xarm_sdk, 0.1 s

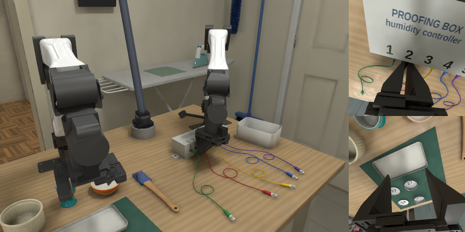R 397 -295 117, -2 5 -100, 3 100 4, 75. L 262 103 25, 7 -13 -99, -20 97 -14, 7. Camera 912 -368 494, -80 45 -39, 49 87 0
right.set_servo_cartesian([396.8, -294.7, 117.2, 177.4, -1.4, 178.1])
right.set_gripper_position(850)
left.set_servo_cartesian([261.8, 102.8, 25.1, -171.8, 2.3, -168.2])
left.set_gripper_position(76)

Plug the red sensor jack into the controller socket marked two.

right.set_servo_cartesian([396.7, -294.5, 117.1, 177.4, -1.4, 178.1])
left.set_servo_cartesian([260.2, 102.4, 25.2, -171.6, 2.5, -168.2])
left.set_gripper_position(0)
